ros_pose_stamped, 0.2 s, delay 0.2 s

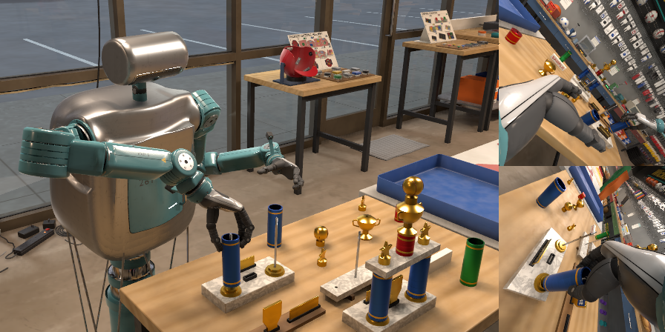R 490 -81 158, 29 -13 -95, 45 89 1, 34, tips 15 20 124, 21 69 126, 4 69 125. L 323 328 150, 25 -97 3, -96 -24 14, 96, tips 15 12 123, 21 -106 124, 4 -106 125. Base. Camera 1222 -909 781, -59 72 -36, 77 64 1
right_pose: {position: {x: 0.4901, y: -0.0807, z: 0.1575}, orientation: {x: 0.232, y: 0.959, z: -0.031, w: 0.160}}
right_gripper: {position: 0.0339}
right_thumb: {thumb_x: 0.0152, thumb_y: 0.0204, thumb_z: 0.1242}
right_index: {index_x: 0.0210, index_y: 0.0693, index_z: 0.1259}
right_middle: {middle_x: 0.0036, middle_y: 0.0693, middle_z: 0.1247}
left_pose: {position: {x: 0.3226, y: 0.3281, z: 0.1498}, orientation: {x: 0.577, y: -0.388, z: 0.535, w: 0.480}}
left_gripper: {position: 0.0960}
left_thumb: {thumb_x: 0.0152, thumb_y: 0.0119, thumb_z: 0.1231}
left_index: {index_x: 0.0212, index_y: -0.1056, index_z: 0.1243}
left_middle: {middle_x: 0.0041, middle_y: -0.1061, middle_z: 0.1253}
base: {forward: 0.0000, left: 0.0000, turn_left: 0.000}

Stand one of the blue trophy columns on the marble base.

right_pose: {position: {x: 0.4905, y: -0.0807, z: 0.1565}, orientation: {x: 0.232, y: 0.959, z: -0.031, w: 0.160}}
right_gripper: {position: 0.0192}
right_thumb: {thumb_x: 0.0173, thumb_y: 0.0466, thumb_z: 0.1169}
right_index: {index_x: 0.0203, index_y: 0.0507, index_z: 0.1204}
right_middle: {middle_x: 0.0041, middle_y: 0.0614, middle_z: 0.1219}
left_pose: {position: {x: 0.3226, y: 0.3282, z: 0.1493}, orientation: {x: 0.577, y: -0.388, z: 0.536, w: 0.480}}
